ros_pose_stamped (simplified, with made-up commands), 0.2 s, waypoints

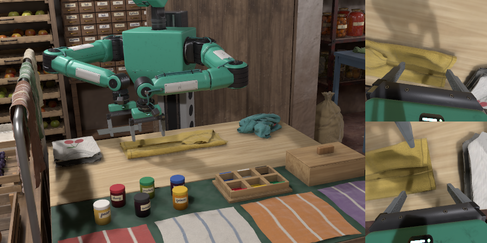R 546 54 852, 9 12 -99, 63 -77 -4, 110. L 593 183 864, -16 -6 -99, 63 -78 -5, 110. Base. Camera 2027 930 1462, -87 -36 -32, -37 93 -4
right_pose: {position: {x: 0.5460, y: 0.0538, z: 0.8523}, orientation: {x: -0.939, y: -0.334, z: -0.065, w: 0.043}}
right_gripper: {position: 0.1098}
left_pose: {position: {x: 0.5930, y: 0.1829, z: 0.8636}, orientation: {x: 0.939, y: 0.332, z: -0.085, w: 0.004}}
left_gripper: {position: 0.1100}
base: {forward: 0.0000, left: 0.0000, turn_left: 0.000}

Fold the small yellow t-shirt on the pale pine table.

right_pose: {position: {x: 0.5472, y: 0.0492, z: 0.8496}, orientation: {x: -0.939, y: -0.334, z: -0.066, w: 0.049}}
left_pose: {position: {x: 0.6118, y: 0.1617, z: 0.8587}, orientation: {x: 0.939, y: 0.332, z: -0.086, w: 0.001}}
left_gripper: {position: 0.1094}
base: {forward: 0.0001, left: -0.0001, turn_left: 0.000}
